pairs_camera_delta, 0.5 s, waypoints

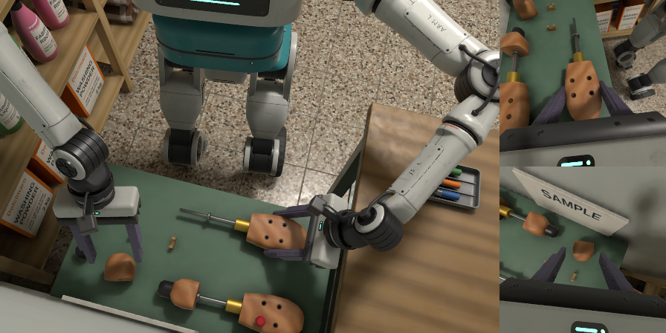R -255 167 818, -2 72 70, -100 2 -5, 76. L 55 141 903, -60 16 78, 24 -90 37, 73. Base. Camera 907, 4 -37 -93

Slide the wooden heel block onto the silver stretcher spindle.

R: position x=-4 y=+38 z=+42 rotation rx=+0.1 ry=+0.1 rz=-0.1 | L: position x=+0 y=+0 z=+1 rotation rx=+0.0 ry=-0.1 rz=+0.1 grip=-10 | base forward=+0 left=+0 turn_left=+0.0
